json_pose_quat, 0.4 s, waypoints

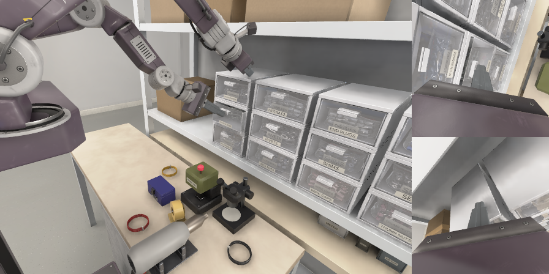R 699 -207 506, 85 16 -50, -8 -90 -43, 0. L 622 -154 353, 80 -26 -54, -56 -5 -82, 0. Camera 57 -697 628, 60 67 -44, 75 -66 3
{"right": {"position": [0.699, -0.207, 0.506], "rotation": [0.171, -0.854, 0.144, -0.469], "gripper": 0.000}, "left": {"position": [0.622, -0.154, 0.353], "rotation": [0.238, -0.590, 0.648, -0.419], "gripper": 0.000}}

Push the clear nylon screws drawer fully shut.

{"right": {"position": [0.699, -0.207, 0.494], "rotation": [0.168, -0.861, 0.146, -0.458]}, "left": {"position": [0.639, -0.155, 0.353], "rotation": [0.241, -0.590, 0.646, -0.420]}}
